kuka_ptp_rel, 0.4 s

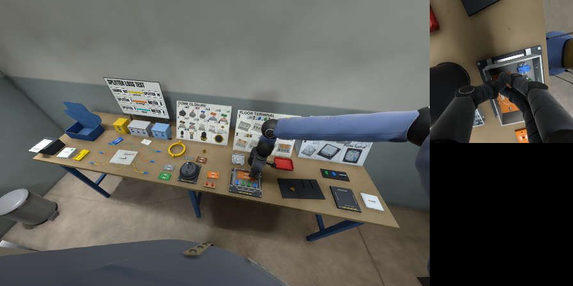R joints 87 26 -114 109 -67 -10 2, 639 -65 70, -1 0 -100, -98 18 0, 0, tips 0 -2 173, 15 4 176, -15 6 177. Torso joints 885. Base. Camera 132 20 850, 64 22 -74, 32 -95 0

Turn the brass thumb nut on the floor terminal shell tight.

PTP_REL {A1 -3.04, A2 1.22, A3 4.24, A4 0.03, A5 -3.61, A6 -1.88, A7 41.85}
GRIP(0.2)
